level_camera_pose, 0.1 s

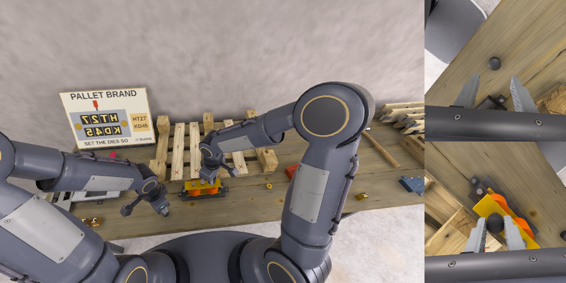R 2 610 319, 0 100 0, -53 0 -85, 25. L -201 648 223, 0 100 0, -70 1 72, 46. Base. Camera 1521, 0 76 65, 100 0 0
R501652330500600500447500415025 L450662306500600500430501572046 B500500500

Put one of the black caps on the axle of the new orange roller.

R499655331500600500447500415000 L450671305500600500431500572046
